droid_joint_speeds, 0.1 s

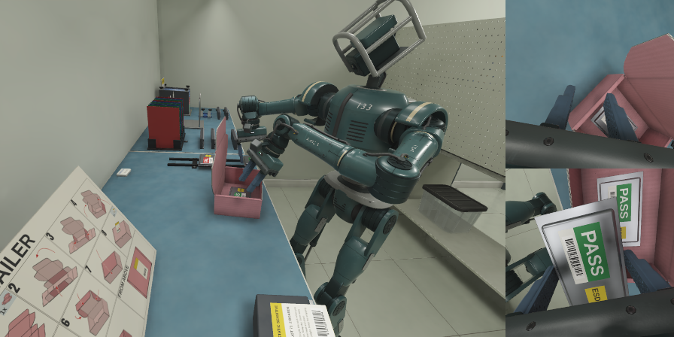R joints 59 56 -55 123 92 -98 -3, 356 -194 150, -10 21 -97, 90 -39 -17, 87. L joints 80 24 -81 105 61 -80 86, 495 1 164, 41 -22 -89, 4 -97 26, 40. Torso joints 441. Base. Camera 862 612 532, -48 -77 -41, -87 49 9

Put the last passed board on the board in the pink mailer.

[0.16, -0.70, -0.46, -0.54, -0.80, -0.21, 0.40, 0.24, 0.00, 0.00, 0.00, 0.01, 0.00, 0.00, 0.01, 0.63, 0.000, 0.000, 0.000, 0.00]
